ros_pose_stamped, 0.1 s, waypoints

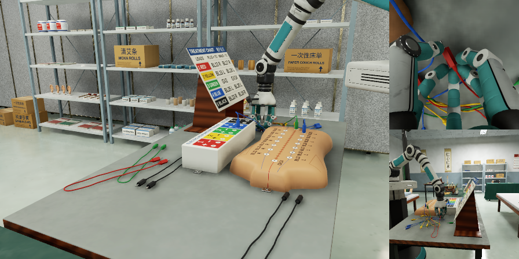R 555 265 32, -8 5 -100, 82 -57 -9, 24, tips 0 -36 147, 16 -5 147, 8 9 147, -7 9 148, -15 -5 147. Base. Camera -628 981 395, 91 -31 -27, -32 -95 -1
pose: {position: {x: 0.5553, y: 0.2648, z: 0.0325}, orientation: {x: -0.886, y: -0.461, z: 0.022, w: 0.039}}
gripper: {position: 0.0242}
thumb: {thumb_x: 0.0000, thumb_y: -0.0362, thumb_z: 0.1469}
index: {index_x: 0.0164, index_y: -0.0050, index_z: 0.1471}
middle: {middle_x: 0.0079, middle_y: 0.0093, middle_z: 0.1472}
ring: {ring_x: -0.0075, ring_y: 0.0094, ring_z: 0.1475}
little: {little_x: -0.0155, little_y: -0.0051, little_z: 0.1474}
base: {forward: 0.0000, left: 0.0000, turn_left: 0.000}

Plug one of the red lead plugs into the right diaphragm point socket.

pose: {position: {x: 0.5557, y: 0.2651, z: 0.0330}, orientation: {x: -0.884, y: -0.460, z: 0.036, w: 0.072}}
gripper: {position: 0.0183}
thumb: {thumb_x: 0.0000, thumb_y: -0.0302, thumb_z: 0.1459}
index: {index_x: 0.0104, index_y: -0.0030, index_z: 0.1461}
middle: {middle_x: 0.0079, middle_y: 0.0103, middle_z: 0.1461}
ring: {ring_x: -0.0065, ring_y: 0.0094, ring_z: 0.1465}
little: {little_x: -0.0095, little_y: -0.0031, little_z: 0.1464}
base: {forward: -0.0002, left: -0.0008, turn_left: 0.000}
